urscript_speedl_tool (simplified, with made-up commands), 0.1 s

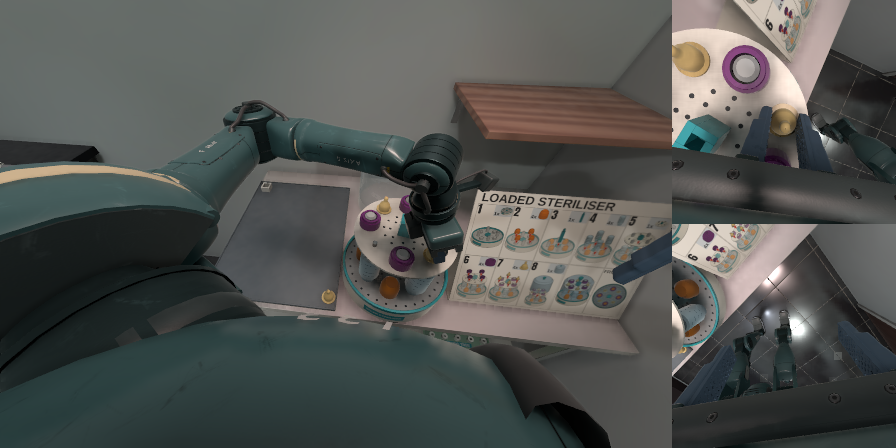R 394 238 97, 0 100 0, 80 0 -59, 110. L 195 362 251, 34 94 2, 6 0 -100, 27. Base. Head 36 49. Camera 595, 0 75 66, 100 0 0

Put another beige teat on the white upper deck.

right: speedl(in_tool([0.000, 0.000, 0.000, 0.00, 0.00, 0.00]), a=5)
right: rq_move(0)
left: speedl(in_tool([-0.017, -0.003, 0.042, 0.00, 0.00, 0.00]), a=5)
left: rq_move(203)
set_base([0.000, 0.000, 0.00])
set_head([0.00, 0.00])
